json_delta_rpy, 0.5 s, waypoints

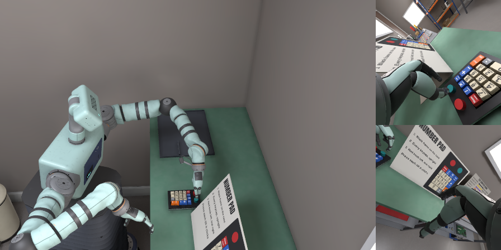R 420 -282 224, 0 0 -100, 100 0 0, 81, tips 13 -10 103, 18 89 104, 3 90 105. L 582 40 74, 2 -6 -100, -29 95 -6, 13, tips 14 -21 104, 13 -56 106, 6 -37 54. Camera 723 -985 1331, -14 76 -63, 98 21 3

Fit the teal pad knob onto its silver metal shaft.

{"right": {"position": {"x": -0.3, "y": -0.2, "z": -0.1}, "rotation": {"roll": 0.0, "pitch": 0.0, "yaw": -0.1}, "thumb": {"thumb_x": 0.0, "thumb_y": 0.1, "thumb_z": 0.0}}, "left": {"position": {"x": -9.3, "y": 14.7, "z": 62.1}, "rotation": {"roll": 0.0, "pitch": 0.2, "yaw": 0.0}, "grip": 0.23, "thumb": {"thumb_x": -0.9, "thumb_y": 4.6, "thumb_z": 0.0}, "index": {"index_x": -0.1, "index_y": -5.9, "index_z": 0.0}, "middle": {"middle_x": -1.0, "middle_y": 0.9, "middle_z": 8.1}}}
